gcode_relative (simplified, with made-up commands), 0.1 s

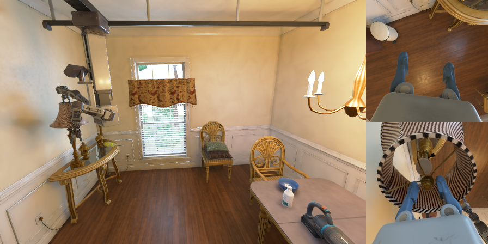R 222 -562 822, 0 0 -100, -87 50 0, 34. L 293 -14 498, 10 -31 -95, -96 -27 -2, 72. Base. Camera 568 1707 1006, -70 -68 -24, -69 72 -2

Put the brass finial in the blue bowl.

T1 G91 G1 X0.0 Y0.0 Z0.0 A0.0 B0.0 C-0.4 S0.3
